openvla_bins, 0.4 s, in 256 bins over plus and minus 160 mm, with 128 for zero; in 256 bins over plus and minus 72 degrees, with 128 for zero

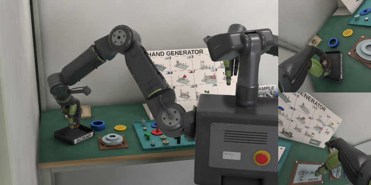R 351 -58 1822, 1 94 34, 17 -34 92, 96, tips 15 -12 123, 21 106 124, 4 106 125, -13 107 122, -28 104 102. L -251 120 1795, 2 94 34, -18 33 -93, 36, tips 15 -20 124, 23 -71 125, 6 -71 126, -10 -42 56, -22 -42 51. Base. Camera 1571, -1 -94 -34

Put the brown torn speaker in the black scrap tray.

128 128 128 128 128 128 255 128 128 128 128 128 128 128 128 128 128 128 128 128 128 128 123 134 132 129 128 128 56 128 128 128 128 128 128 128 128 128 128 128 128 128 128 128 128 128 128
